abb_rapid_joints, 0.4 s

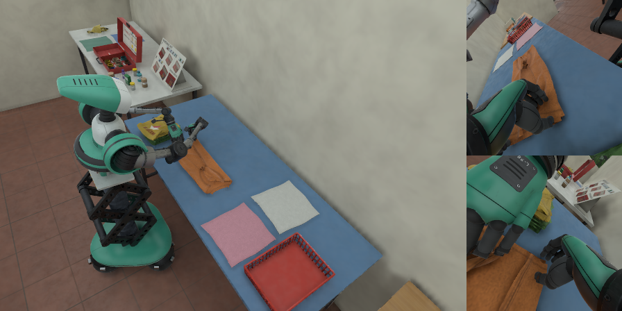R joints 67 -4 -60 42 78 -64 -58, 555 120 39, 1 0 -100, 2 100 0, 34, tips 15 22 125, 21 71 125, 4 71 125, -13 72 122, -28 75 109. L joints 32 45 -39 105 82 -71 -53, 418 118 37, 0 -4 -100, -4 100 -4, 34, tips 15 -23 124, 21 -72 126, 4 -71 125, -13 -72 122, -28 -74 109. Torso joints 261. Base. Camera -155 -1251 1395, 44 56 -70, 83 -56 7
T_ROB_R: MoveAbsJ [66.8,-4.2,-60.0,41.7,78.2,-64.2,-57.9], vmax, fine, tool0;
T_ROB_R: g_MoveTo 34.3;
T_ROB_R: Set_thumb [14.6,22.1,124.7];
T_ROB_R: Set_index [21.0,71.4,125.3];
T_ROB_R: Set_middle [4.1,71.4,125.1];
T_ROB_R: Set_ring [-12.6,72.3,121.9];
T_ROB_R: Set_little [-27.9,74.6,109.2];
T_ROB_L: MoveAbsJ [31.8,45.1,-39.0,105.0,81.7,-70.8,-53.4], vmax, fine, tool0;
T_ROB_L: g_MoveTo 33.8;
T_ROB_L: Set_thumb [15.2,-22.5,124.2];
T_ROB_L: Set_index [21.3,-71.5,125.7];
T_ROB_L: Set_middle [4.2,-71.2,125.5];
T_ROB_L: Set_ring [-12.7,-72.3,121.9];
T_ROB_L: Set_little [-27.7,-74.1,109.4];
Set_torso [261.3];
Set_base [0.0,0.0,0.0];

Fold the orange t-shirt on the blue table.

T_ROB_R: MoveAbsJ [67.8,-5.5,-63.3,37.9,81.1,-62.6,-59.4], vmax, fine, tool0;
T_ROB_R: g_MoveTo 34.6;
T_ROB_R: Set_thumb [14.7,21.8,124.7];
T_ROB_R: Set_index [20.9,71.6,125.3];
T_ROB_R: Set_middle [4.1,71.1,125.6];
T_ROB_R: Set_ring [-12.6,72.7,121.9];
T_ROB_R: Set_little [-27.8,75.3,109.2];
T_ROB_L: MoveAbsJ [30.3,44.8,-39.0,103.6,82.1,-69.1,-55.9], vmax, fine, tool0;
T_ROB_L: g_MoveTo 34.0;
T_ROB_L: Set_thumb [14.7,-22.8,124.6];
T_ROB_L: Set_index [21.3,-71.6,125.7];
T_ROB_L: Set_middle [4.1,-70.5,125.5];
T_ROB_L: Set_ring [-12.6,-72.4,121.8];
T_ROB_L: Set_little [-27.7,-74.5,109.4];
Set_torso [260.4];
Set_base [-0.1,0.0,0.0];
